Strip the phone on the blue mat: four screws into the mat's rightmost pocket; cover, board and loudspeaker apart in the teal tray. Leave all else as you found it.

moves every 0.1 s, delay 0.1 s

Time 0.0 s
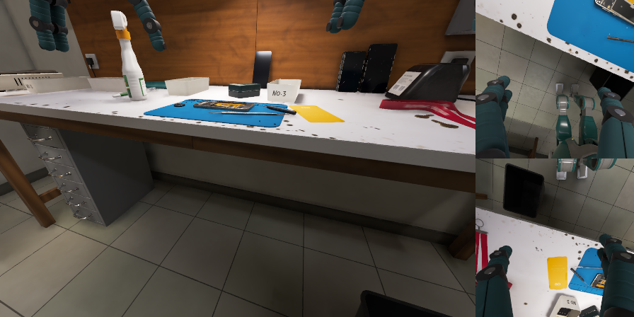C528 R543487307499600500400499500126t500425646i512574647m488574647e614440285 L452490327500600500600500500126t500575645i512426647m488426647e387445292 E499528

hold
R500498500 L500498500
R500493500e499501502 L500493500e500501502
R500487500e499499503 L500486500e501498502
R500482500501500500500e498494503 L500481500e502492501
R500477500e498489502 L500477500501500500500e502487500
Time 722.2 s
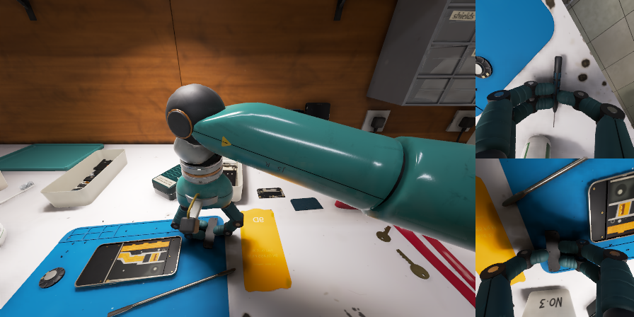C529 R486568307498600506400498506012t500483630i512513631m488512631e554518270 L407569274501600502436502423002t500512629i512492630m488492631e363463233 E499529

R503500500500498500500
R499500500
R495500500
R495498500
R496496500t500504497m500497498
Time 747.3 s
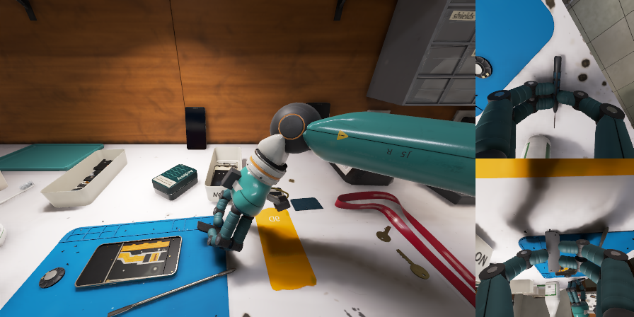C529 R489566306446584492512498401012t500483629i512513631m488513631e583514270 L407569274501600502436502423002t500511630i512492631m488492631e363463233 E499529

R505500500
R505500499
R505500499
R505500500
R506500500
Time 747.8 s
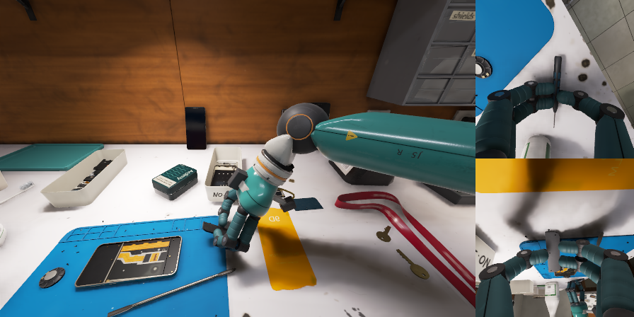C529 R492566306446584492512498401012t500483629i512513631m488513631e585514269 L407569274501600502436502423002t500511630i512492631m488492631e363463233 E499529

R506500500
R505500500
R505500500
R505500499
R505500499
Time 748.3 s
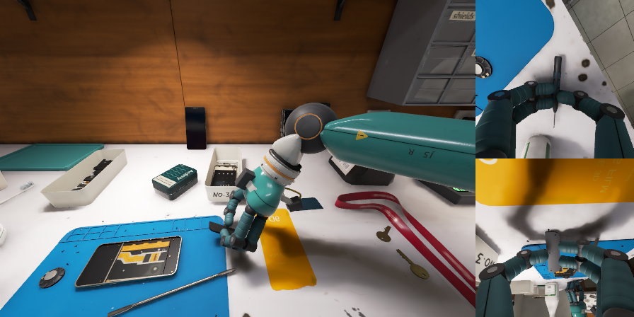C529 R495566306446584492512498401012t500483629i512513631m488513631e587513268 L407569274501600502436502423002t500511630i512492631m488492631e363463233 E499529

R505500500
R505500500
R505500499
R505500499
R503500500
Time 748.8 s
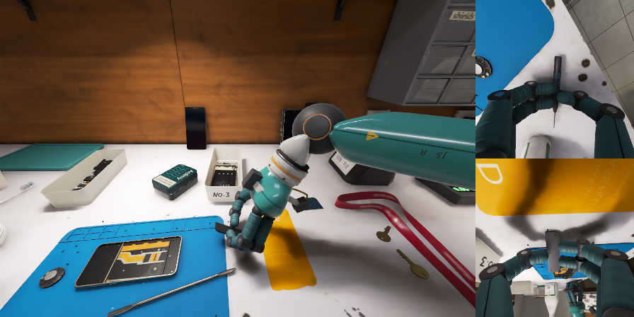C529 R497566306446584492512498401012t500483629i512513631m488513631e590513267 L407569274501600502436502423002t500511630i512492631m488492631e363463233 E499529

hold
hold
R498498500
R496497500
R494496499
R491496500500499500500
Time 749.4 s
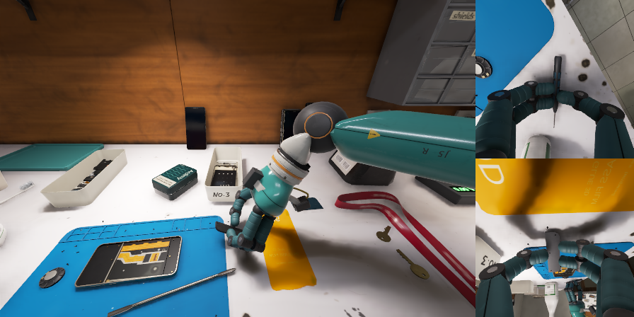C529 R497565306446584492512498401012t500483629i512513631m488513631e590513267 L407569274501600502436502423002t500511630i512492631m488492631e363463233 E499529

R487498507500497500500
R485500514500495500500
R484500518501493500500
R485501517501493500500
R490501510
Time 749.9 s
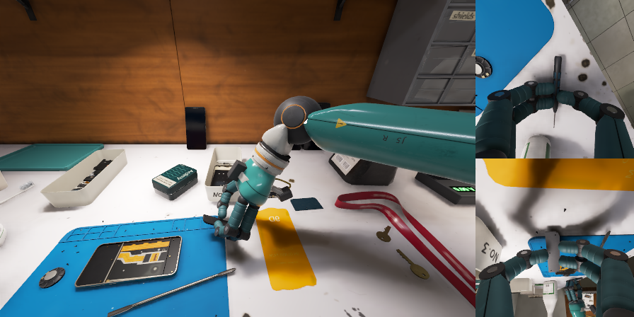C529 R490564310447584488519498402012t500483629i512513631m488513631e581511272 L407569274501600502436502423002t500511630i512492631m488492631e363463233 E499529

R497500503500499500500
hold
hold
R499502500
R498503500
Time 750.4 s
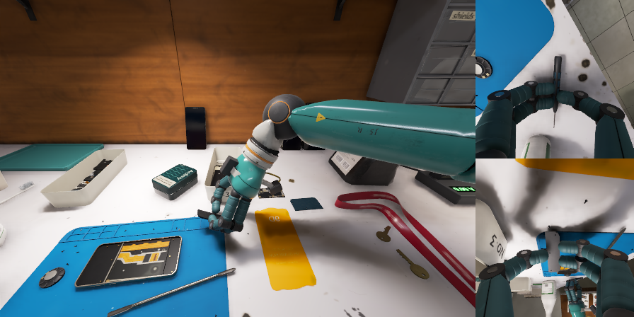C529 R488564313447584486523498403012t500483629i512513631m488513631e577510274 L407569274501600502436502423002t500511630i512492631m488492631e363463233 E499529

R499503500
R500503501
R503502501
R505501501
R506500501
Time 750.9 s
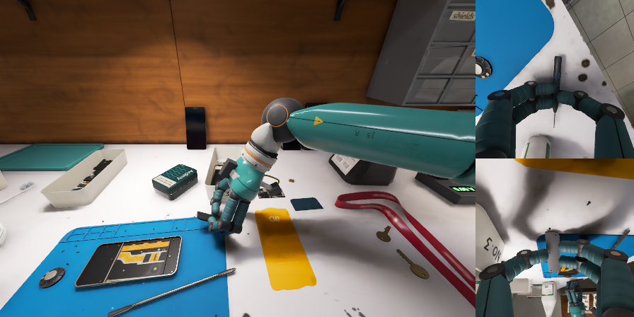C529 R488566313447584486523498403012t500483629i512513631m488513631e577511274 L407569274501600502436502423002t500511630i512492631m488492631e363463233 E499529

R506500500
R506500500
R506500501
R506500501
R505500500
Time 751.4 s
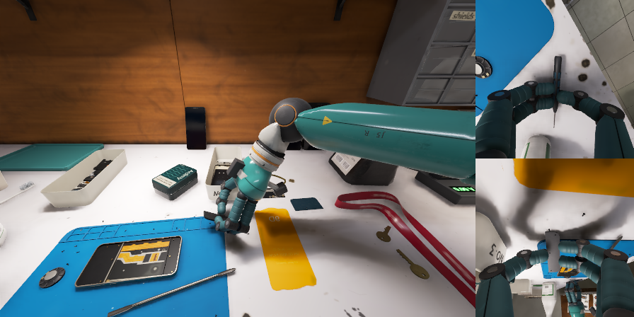C529 R491566313447584487523499403012t500483629i512513631m488513631e579511273 L407569274501600502436502423002t500511630i512492631m488492631e363463233 E499529

R503500500
hold
hold
hold
R502500500
R504500500
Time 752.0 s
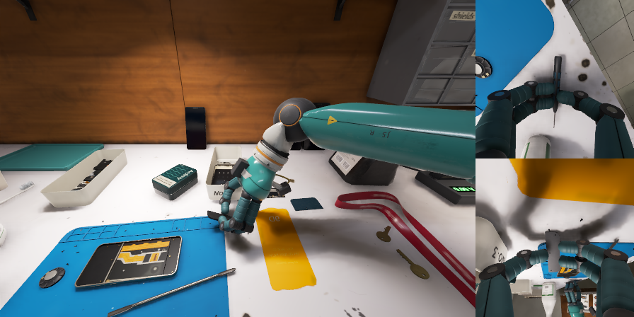C529 R492566314447584486523498403012t500483629i512513631m488513631e580511273 L407569274501600502436502423002t500511630i512492631m488492631e363463233 E499529

R506500501
R506500501
R506500501
R506500500
R505500501 Li500505497
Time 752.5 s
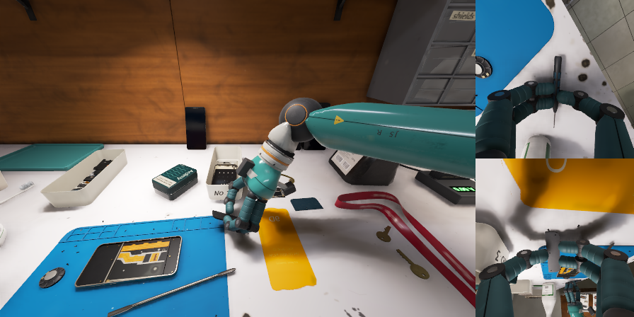C529 R495566314447584486523498403012t500483629i512513631m488513631e582510273 L407569274501600502436502423002t500511630i512492631m488492631e363463233 E499529

R505500501
hold
hold
hold
R499496497
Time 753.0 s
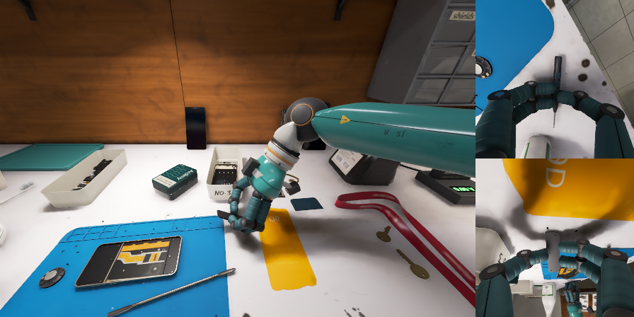C529 R497566314447584486523498403012t500483629i512513631m488513631e584510272 L407569274501600502436502423002t500511630i512492631m488492631e363463233 E499529

R499493496500502500500
R500495498500510497500
R501499500500520493500
R501499498500524492500
R500497496500525492500
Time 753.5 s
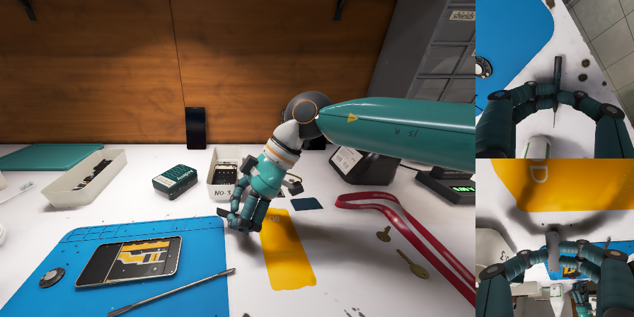C529 R497564313450587494507498400012t500483629i512513631m488513631e586510272 L407569274501600502436502423002t500511630i512492631m488492631e363463233 E499529

R500497496499525492500
R500497496498525492500
R500497495497525492500
R500498495496526492500
R500499496495526492500
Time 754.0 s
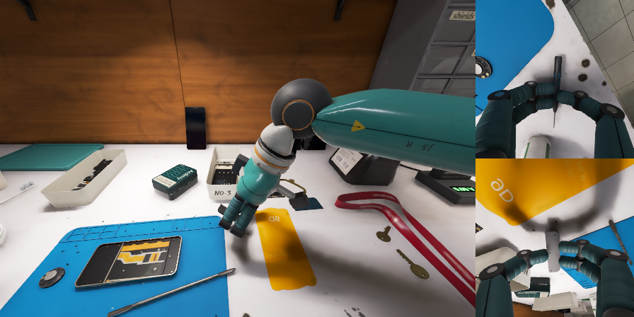C529 R498562312466593512461498408012t500483629i512513631m488512631e585511271 L407569274501600502436502423002t500511630i512492631m488492631e363463233 E499529

R500499496495525493500
R500499496495525494500
R500500496494525494500
R500501497493525494500
R500501497493525495500
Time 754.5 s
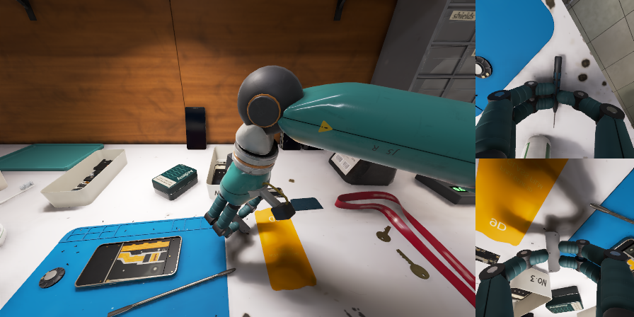C529 R498562309485598515423498436012t500483629i512513631m488513631e576513273 L407569274501600502436502423002t500511630i512492631m488492631e363463233 E499529

R500502498493525496500
R501503498492525497500
R501505498492525498500
R501506498492523498500
R500503499495514499500
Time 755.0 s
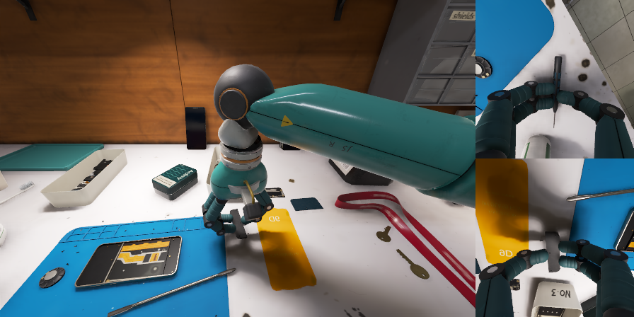C529 R499564308497600504402498479012t500483629i512513631m488513631e568515272 L407569274501600502436502423002t500511630i512492631m488492631e363463233 E499529

R500501500
hold
R500500500500500500500
R501500499500501500500
R503505493500503500500
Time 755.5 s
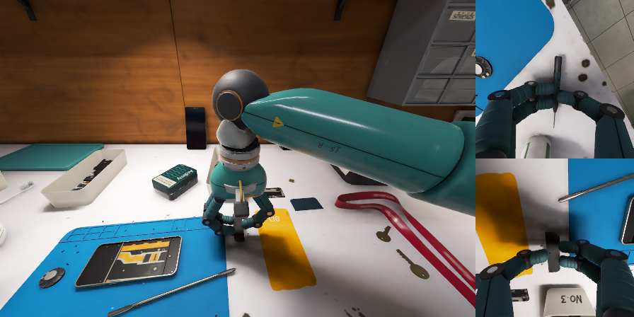C529 R499565307498600500400498492012t500483629i512513631m488513631e566516272 L407569274501600502436502423002t500511630i512492631m488492631e363463233 E499529

R506510487500505500500
R505510489
R502507496 Lm500503499
R500504500
hold
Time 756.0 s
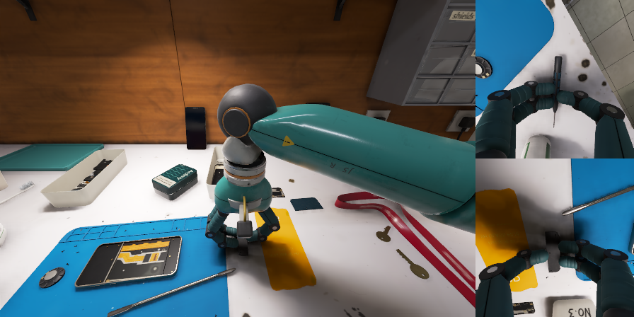C529 R501569304498600500400498497012t500483629i512513631m488513631e568519269 L407569274501600502436502423002t500511630i512492631m488492631e363463233 E499529

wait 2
R500501500
R500503500
R500504500
R500504500
R500504500
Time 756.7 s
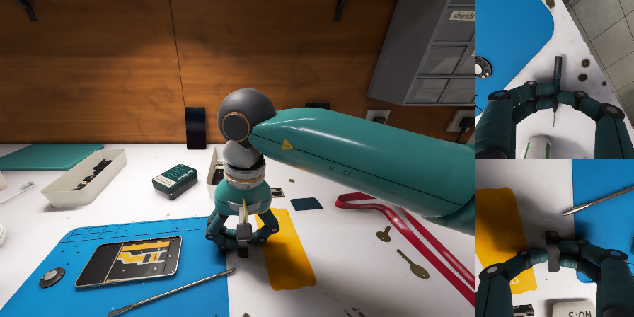C529 R501570304498600500400498497012t500483629i512513631m488513631e568520269 L407569274501600502436502423002t500511630i512492631m488492631e363463233 E499529

R500499500
hold
hold
R500500500
hold
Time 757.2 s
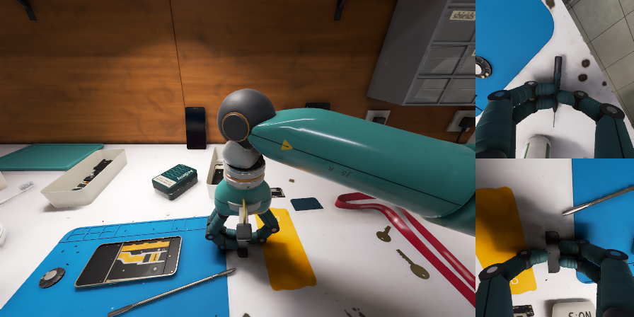C529 R501570304498600500400498497012t500483629i512513631m488512630e568520269 L407569274501600502436502423002t500511630i512492631m488492631e363463233 E499529

hold
Rt500501500i500499500m500498499
Rt500499500i500499500m500500501
Rt500498500i500502500m500502500
Rt500497500i500504500m500503500
Rt500493500i500510500m500510500
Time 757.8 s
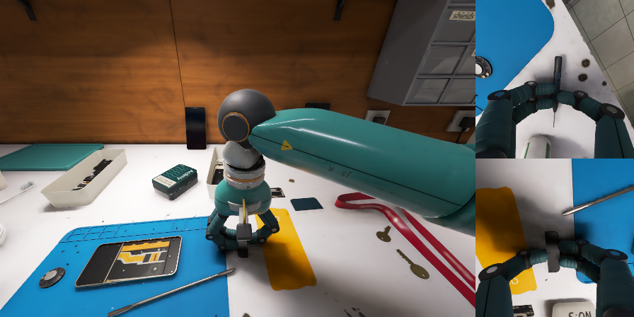C529 R501570304498600500400498497013t500482629i512513631m488512631e568520269 L407569274501600502436502423002t500511630i512492631m488492631e363463233 E499529

Ri500510500m500510500
Ri500507500
hold
hold
hold
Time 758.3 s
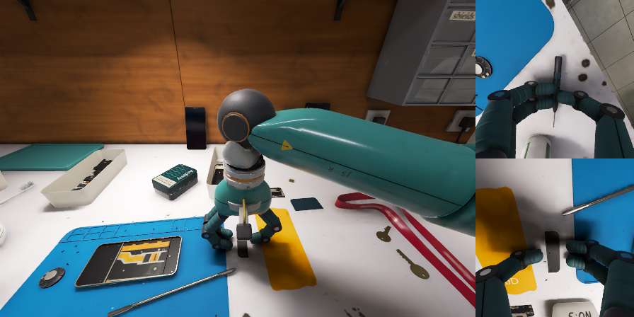C529 R501570304498600500400498497031t500475629i512523631m488523631e568520269 L407569274501600502436502423002t500511630i512492631m488492631e363463233 E499529

hold
R500499500
R501498504
R501498510
R501499511
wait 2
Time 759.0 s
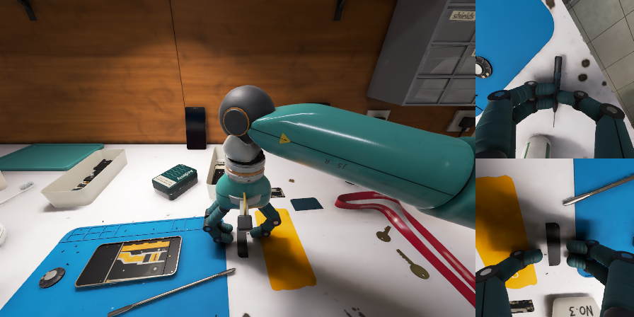C529 R501569307498600500400498497031t500475629i512523631m488523631e567518270 L407569274501600502436502423002t500511630i512492631m488492631e363463233 E499529

hold
hold
R500502500
R500503500
R500503500
R500503500
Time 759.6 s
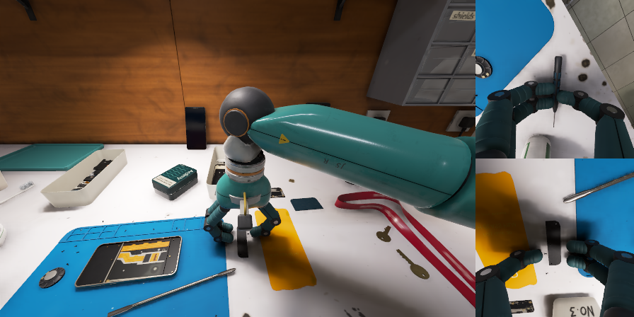C529 R501570307498600500400498497031t500475629i512523631m488523631e567518270 L407569274501600502436502423002t500511630i512492631m488492631e363463233 E499529

R500503500
R500500500
hold
hold
Rt500500501
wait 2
Rt500502500i500498500m500498500
Rt500505500i500495500m500495500
hold
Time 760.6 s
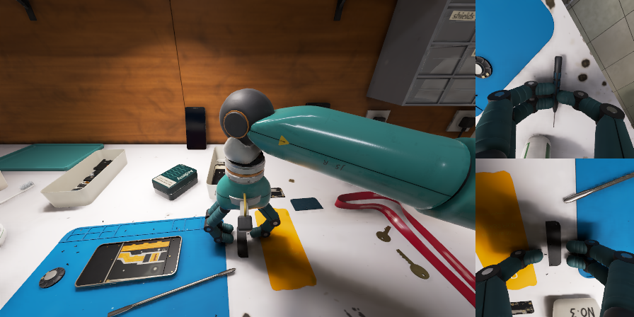C529 R501570307498600500400498497029t500476630i512522631m488523630e567518270 L407569274501600502436502423002t500511630i512492631m488492631e363463233 E499529

Rt500504500i500495500m500495500
Rt500503500i500495500m500495500
Ri500495500m500495500
Rt500503500i500495500m500495500
Rt500501500i500495500m500495500
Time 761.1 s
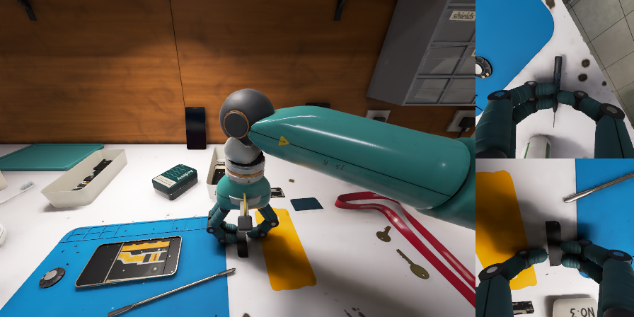C529 R501570307498600500400498497017t500481630i512515631m488515631e567518270 L407569274501600502436502423002t500511630i512492631m488492631e363463233 E499529

Rt500500499i500499499m500499499
Rt500501498
hold
Rt500503499i500499500m500498500
Ri500498500
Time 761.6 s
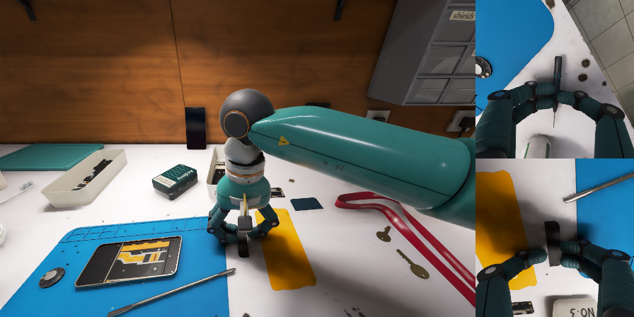C529 R501570307498600500400498497016t500481629i512514630m488515630e567518270 L407569274501600502436502423002t500511630i512492631m488492631e363463233 E499529

hold
hold
Rm500498499
hold
hold
hold
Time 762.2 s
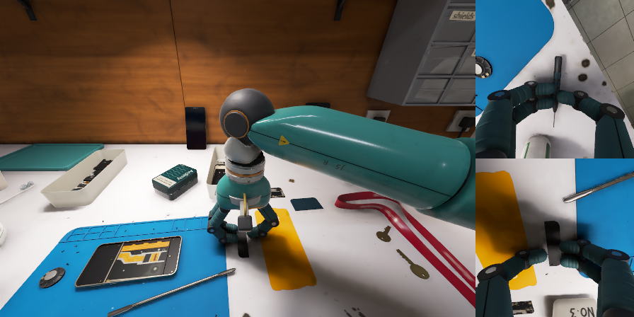C529 R501570307498600500400498497016t500481630i512514631m488514631e567518270 L407569274501600502436502423002t500511630i512492631m488492631e363463233 E499529

hold
hold
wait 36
R500498500
R500494500
R500489500t500503499
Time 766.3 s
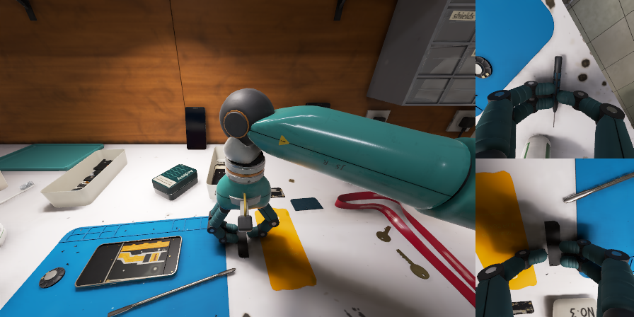C529 R501570307498600500400498497016t500481630i512514631m488514631e567518270 L407569274501600502436502423002t500511630i512492631m488492631e363463233 E499529

R500486500
R500490500
hold
hold
hold
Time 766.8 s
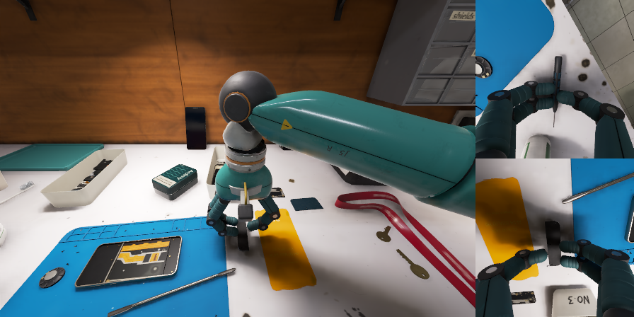C529 R501565307498600500400498497016t500481630i512514631m488514631e568517271 L407569274501600502436502423002t500511630i512492631m488492631e363463233 E499529

hold
hold
R486495506500499500500
R471490513500497500500
R460489517500496500500
R457493518500496500500
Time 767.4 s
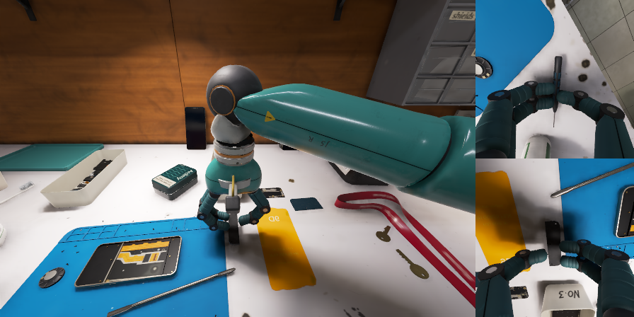C529 R495563310498600500400498495016t500481630i512514631m488514631e561514274 L407568274501600502436502423002t500511630i512492631m488492631e362463233 E499529

R460497517500496500500
R467501514500496500500
R481501508
R493500503
hold
